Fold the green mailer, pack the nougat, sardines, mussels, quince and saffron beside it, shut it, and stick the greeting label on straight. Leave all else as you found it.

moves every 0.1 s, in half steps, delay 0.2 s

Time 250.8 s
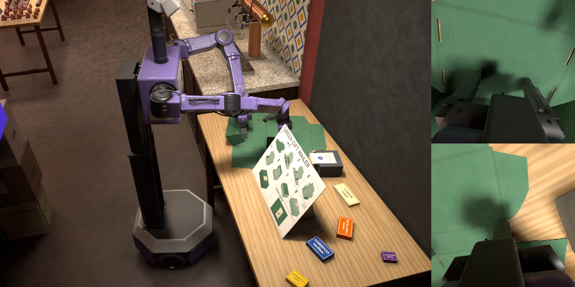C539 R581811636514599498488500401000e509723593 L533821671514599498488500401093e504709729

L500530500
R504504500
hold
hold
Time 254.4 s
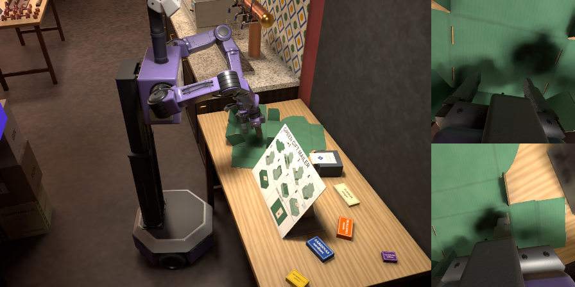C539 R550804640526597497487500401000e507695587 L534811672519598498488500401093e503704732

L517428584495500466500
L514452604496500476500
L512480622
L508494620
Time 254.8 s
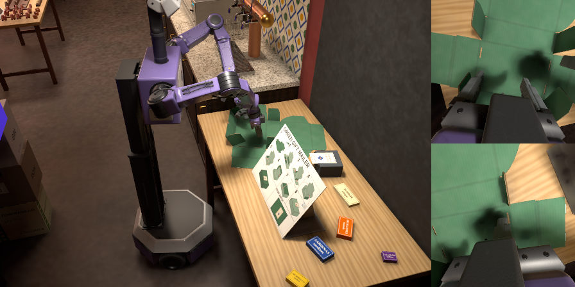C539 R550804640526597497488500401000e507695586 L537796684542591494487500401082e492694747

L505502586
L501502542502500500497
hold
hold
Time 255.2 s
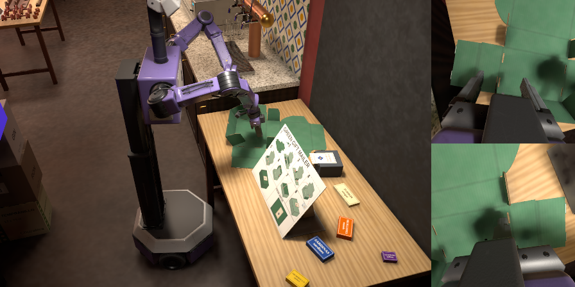C539 R550804641526597497488500401000e507695586 L538794703545589493487499401082e478695762

L500502498500500500497
L500502500500500500497
hold
hold
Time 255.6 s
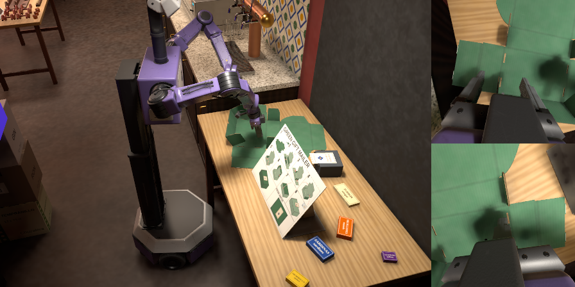C539 R550804640526597497488500401000e507695586 L538794703545589494487500401079e477695763

L500500500
hold
hold
hold
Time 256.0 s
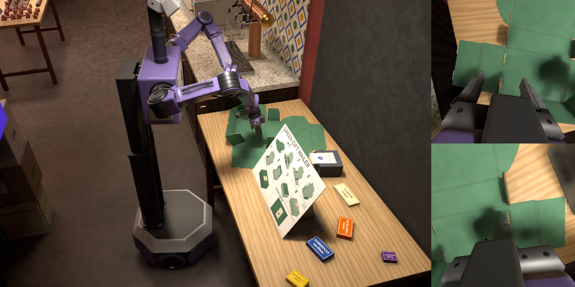C539 R550804640526597497488500401000e507695586 L538794703545589494487500401079e477695763

hold
hold
R496498500 L498498500
R494498502
L498498500
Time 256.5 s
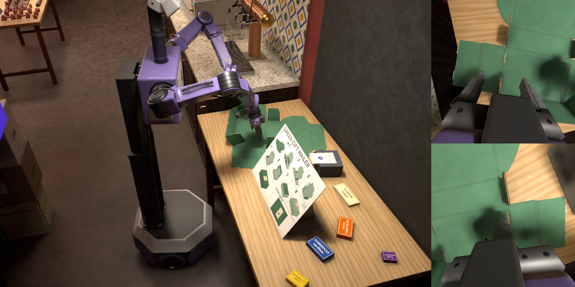C539 R550804640526597497488500401000e507695586 L538794703545589494487500401079e477695763

hold
hold
R542510513500500506500 L497498452
R584520525500500510500e518578516 L495498408500500500503e565494441
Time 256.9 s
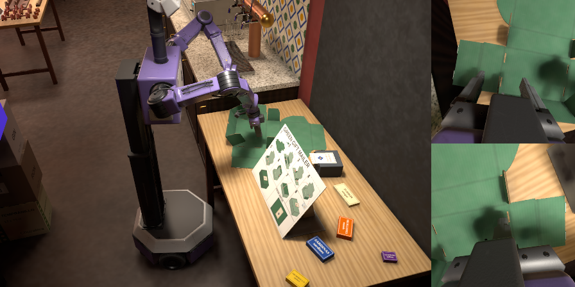C539 R549804641526597497488500401000e507694587 L538794704545589494487500401079e477695763

R618526524502502514500e520608524 L494508374500500504500e589494411
R624526508502500514500e511612532 L496522374502500510506e590502399
R614520494502500510500 L494544396502500518500
R598514490502500506500 L491558422502500524500
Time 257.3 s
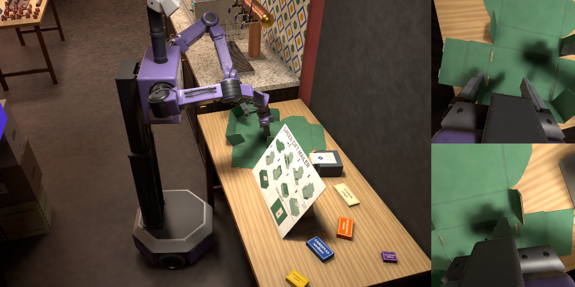C539 R563807644520598497487499401000e509705589 L537794689544590495488500401088e486694755

R582510481502500504500 L493572442502500530506
R559510449 L493586446503502536500e551554419
R533510421 L495596442503502540500e547572419
R515508426500500500500 L495582454504500530500e533566441
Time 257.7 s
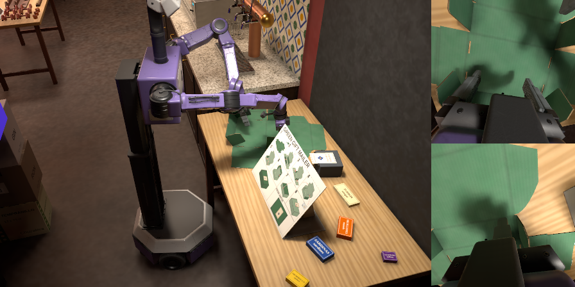C539 R580810642514599498487500401000e509722598 L536805674529595497488500401094e498697738

R505504458 L496556472
L498532494
L498522506
L500516506
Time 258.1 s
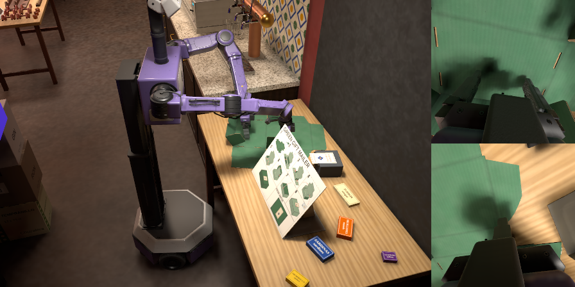C539 R583811630514599498487500401000e509724592 L535819666513599499488501401094e505708726

L500514500
L500518498
L500524498
L500526500
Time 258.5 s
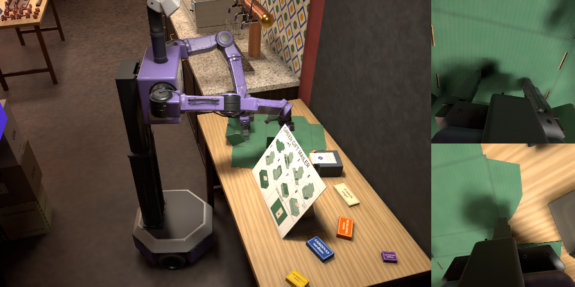C539 R583811631514599498487500401000e509724592 L535821668514599498488500401094e505709726

hold
hold
hold
R504502500
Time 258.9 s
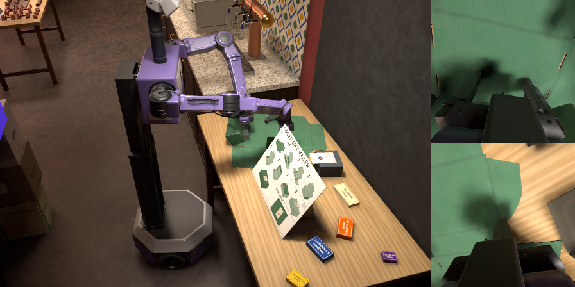C539 R582811631514599498487500401000e509724592 L535821667514599498488500401094e505710726

R498502502
R486502502
R476498504
R472488504500500500500
R470478504500500498500e505456464
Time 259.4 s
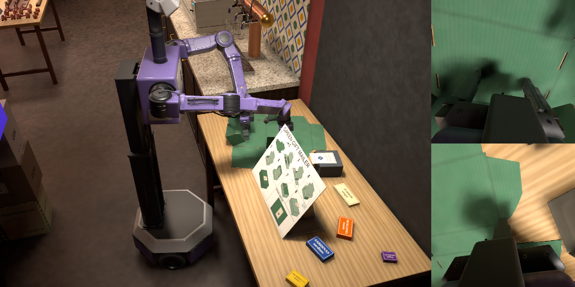C539 R581811632514599498487500401000e509723591 L535821667514599498488500401094e505710726

R468468503500500496500e501444462
R458464505500500496500e499438464
R446464507500500496500
R436470509500500498500
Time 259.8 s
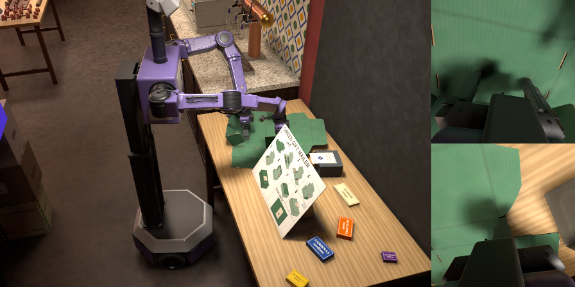C539 R576807632517599498487500401000e510714585 L535821667514599498488500401094e505709726

R428478511500500498500
R424488511498500498500e488446488
R424500509498500498500
R428512507498500498500
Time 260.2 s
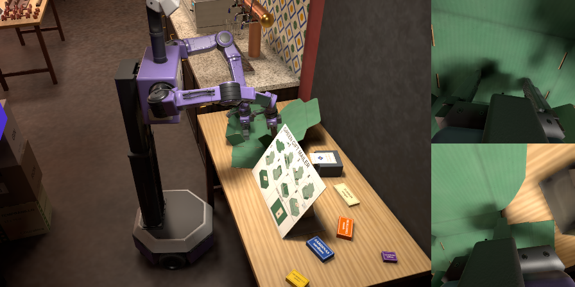C539 R566799633521598498487501401000e509702580 L535821667514599498488500401094e506709726

R438520507500500498500
R448524507500500498500
R460526505498500498500
R474524504 L500516498
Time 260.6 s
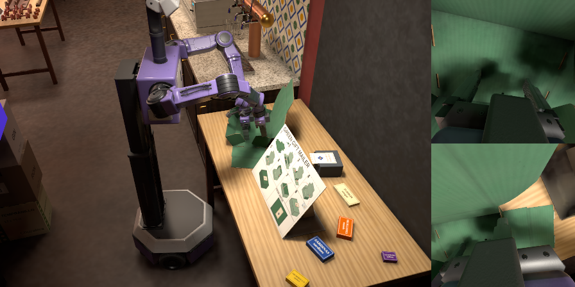C539 R553799635525597497487500401000e507694580 L535821667514599498488500401094e505710726

R488522502e502506506 L500500498
R498516500 L500480498
L500456498e492472518
L504430512498500490500
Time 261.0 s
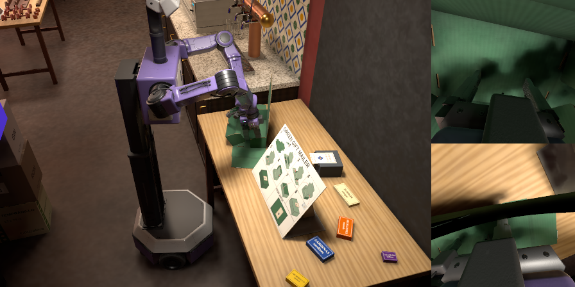C539 R547802636526597496487500401000e506692583 L535821667514599498488500401094e505709725

R504510498 L505416536496500476500
L507406560497500462494e453424577
L507404572495500456500e439436593
L507416584495500460494e426456607
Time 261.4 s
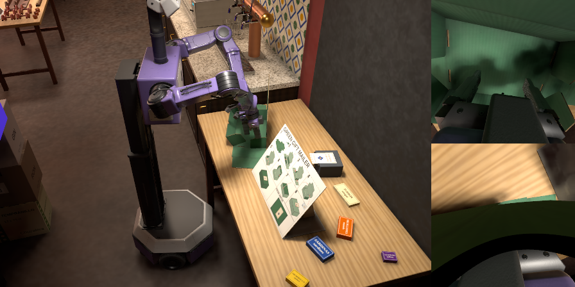C539 R547803636525597497487500401000e506692582 L535810669519598497488500401094e503702731

L510442602496500472500e418478609
L510470618498500484500
L510492628
L508502608
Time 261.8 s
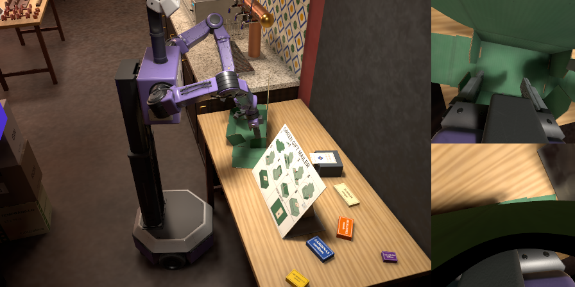C539 R547803636526597497487500401000e506693582 L536795684542590494487500401082e491693748

L505504564
L504502524502500500497
L504502502502500500497
L504502500
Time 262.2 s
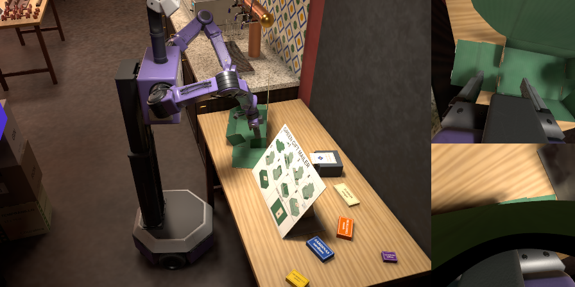C539 R547803636525597496487499401000e506693582 L537794703545589493487499401082e477694762

hold
hold
hold
hold
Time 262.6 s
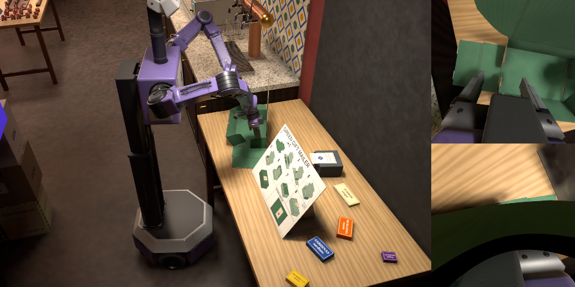C539 R547803636525597496487500401000e506693582 L538794703545589494487500401079e477694763

hold
hold
hold
L504502500
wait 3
L502540498500500500493
L502578498500500500481
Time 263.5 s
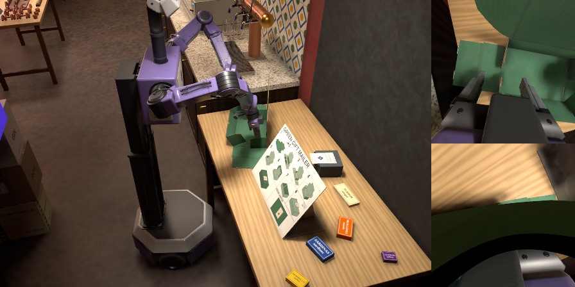C539 R547803636525597496487500401000e506693582 L538794703545589494487500401079e477694762

L498608500
L498608500
L496584500
L502554498
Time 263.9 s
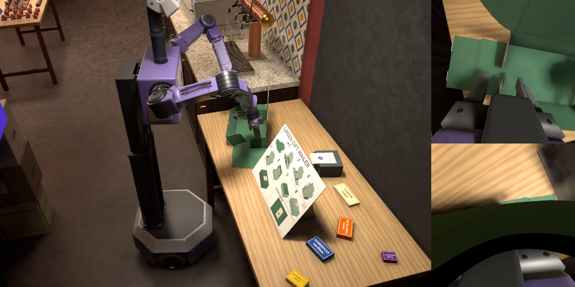C539 R547803636525597496487500401000e506693582 L538804703545589494487500401060e482700761

L516526498
L530514496500500500490
L540510495
R504508500 L542512495500500500488
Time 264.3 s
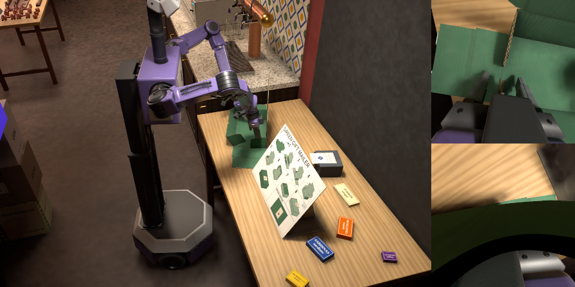C539 R547803636525597496487500401000e506693582 L538816703545589494487500401060e486707758

R504504500 L540514495
R504500500 L536514497500500500490
R504498500 L532512497
L526510496
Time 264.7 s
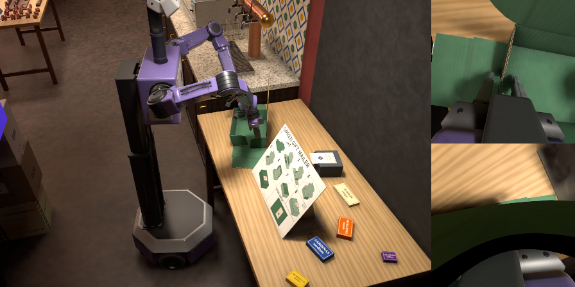C539 R547803636525597496487500401000e506693582 L545817702545589494487500401040e490707754

hold
L508502498
R500502500
hold
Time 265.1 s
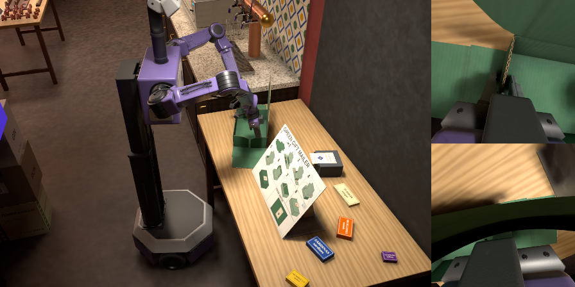C539 R548802635525597496487500401000e506692582 L550819702545589495487500401030e493708751

hold
L500500500500500500470
hold
hold
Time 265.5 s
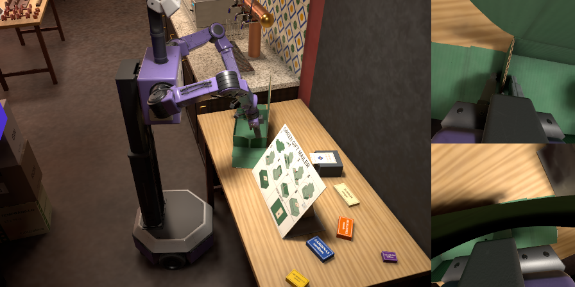C539 R548802636526597496487500401000e506692582 L550819702545589494487500401030e493708751

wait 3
L500504500
L500508500
R500500500 L500512500
R500496500 L500518500
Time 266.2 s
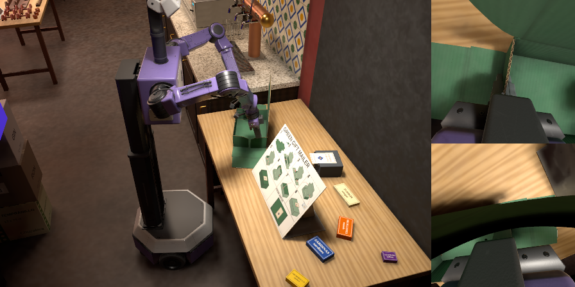C539 R548802635526597496487500401000e506692582 L550819702545589495487500401006e493708751

R490480494502500504500 L500520500
R470458482502500514500 L500520502500500500500
R449458457506500522536e481472426 L500520502
R435478433508498530500e480488400
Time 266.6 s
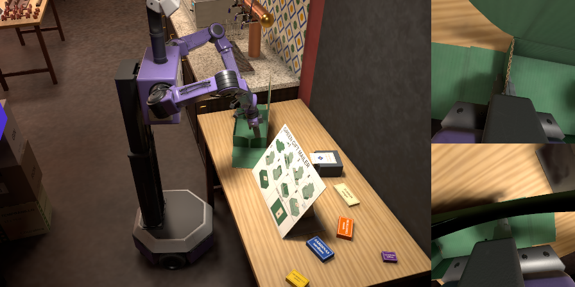C539 R546800635525597497487500401000e506691582 L550819702545589494487500401006e493708751

R439506411512498530540e478508382
R458524397516498524540e472524376
R474540394516500516536e468536379
R484554398516500512500e466548391
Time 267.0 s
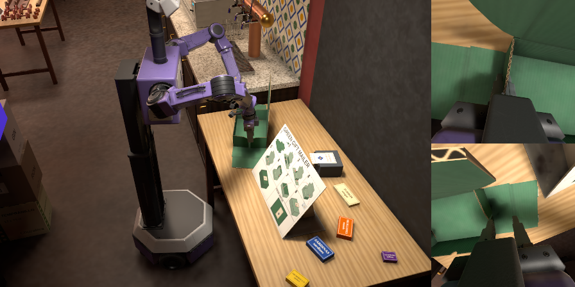C539 R535797623509600502488503401054e502688567 L550819701545589494488500401006e493708751

R491576420512500508500e481556430
R497598450e502566470
R500592476502500502500e516554502
R502558494e514536508
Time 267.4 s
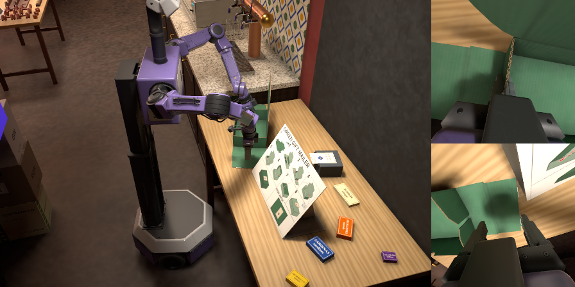C539 R532807606502599512488512401076e497696547 L550819701545589495488500401006e493708751

Re506512506
R502504502
hold
hold
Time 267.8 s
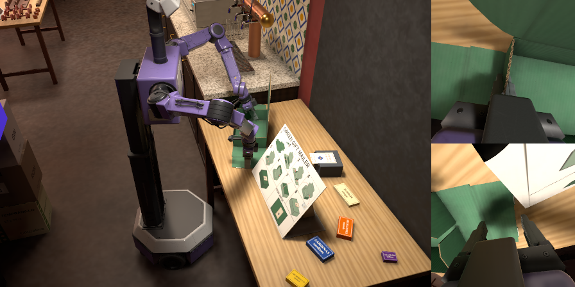C539 R532817604502599512488512402076e499703547 L550819702545589495488500401006e493708751

hold
hold
R506502502
R508502502
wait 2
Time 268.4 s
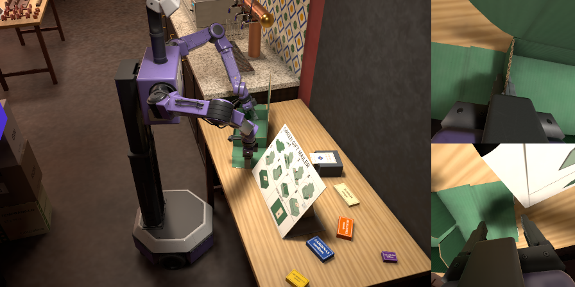C539 R532817604502599512488512402076e499703548 L550819701545589495488500401006e493708751

hold
R500512506
R498522510
R498524510
R502520508
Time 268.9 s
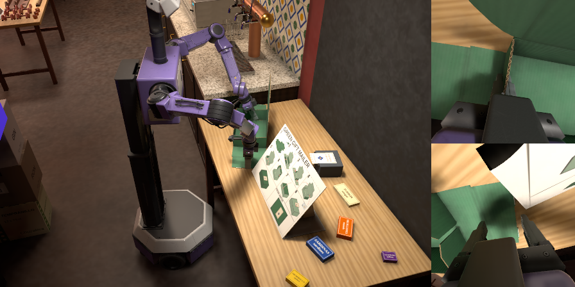C539 R532817604502599512488512402076e499703548 L550819701545589495488500401006e493708751

R504512512
R506508518498500500500
R506506520498500502500
R506508516496500502500
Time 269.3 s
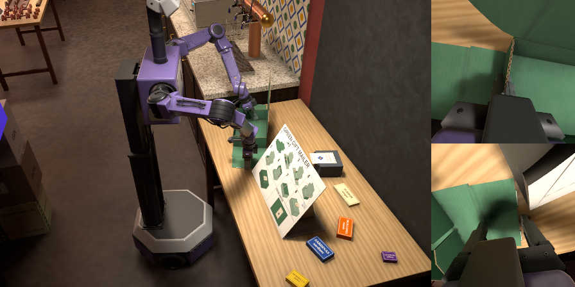C539 R532820606502599512488512401076e501705550 L550819702545589495488500401006e493708751

R504514510492500502500
R504518510488500502500
R504518510488500502500
R504514510488500502495
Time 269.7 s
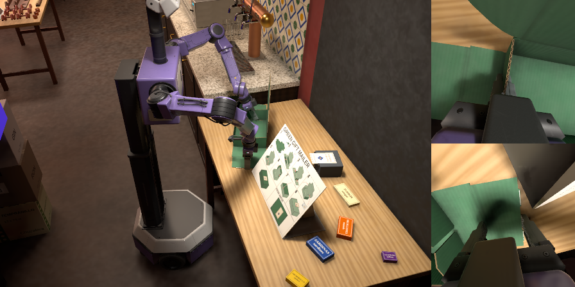C539 R532821607501600507487507401077e503704555 L550819701545589494488500401006e493709751

R504510512482500502500e515504542
R504506512470500504500
R506502514460500505500
R506500514456500507505
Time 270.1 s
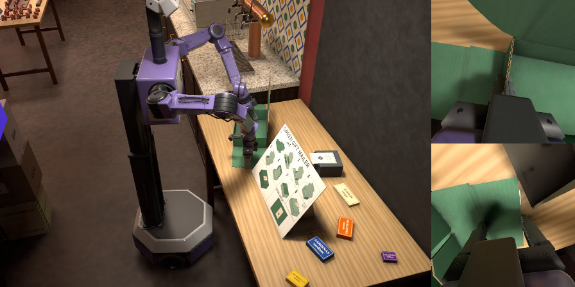C539 R532821607500600498487498401077e505703560 L550819701545589494488500401006e493709751

R506500514454500507500
R506500516456500507500
R504500516456500505500e507522596
R506500518456500505500e503532596
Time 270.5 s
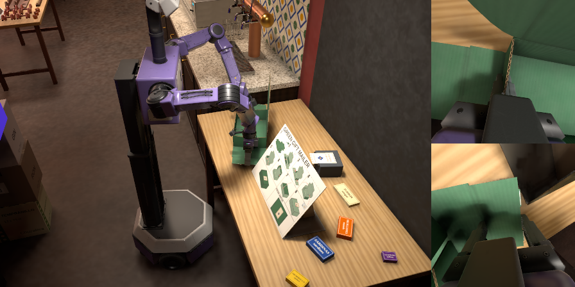C539 R532818608497596473488473404076e508702575 L550819701545589495488500401006e493708751

R506500520456498505500e499540596
R506500522458498505500
R506494524
R506488528498498500500
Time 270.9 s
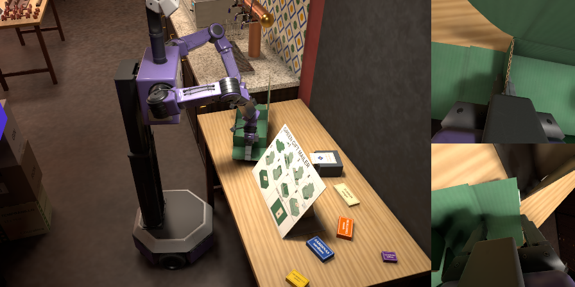C539 R532815609493585448489447416074e509705592 L550819702545589495488500401006e493709751

R507480536524498498500
R507474538538500497500
R504476504546500495500e500442400
R499480460548500495500e492440364
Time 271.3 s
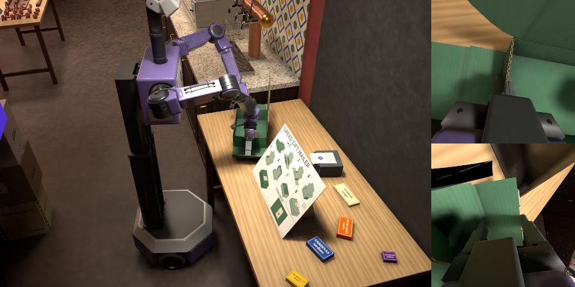C539 R533812612493580440490440421073e508705598 L550819702545589495488500401006e493709751

R493484416548500495500e479448328
R490490396546502495460e461462317
R490510410546502495460
R493528438542500495460
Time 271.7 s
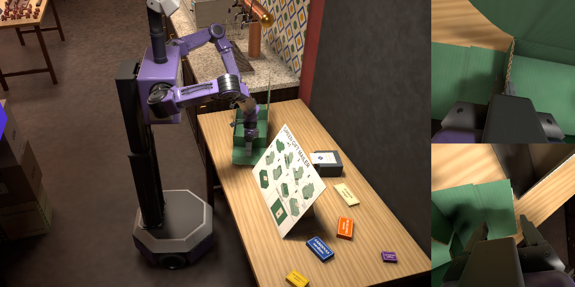C539 R532808608496593465489464407072e507695578 L550819702545589495488500401006e493708751

R497530468530500497461
hold
hold
hold
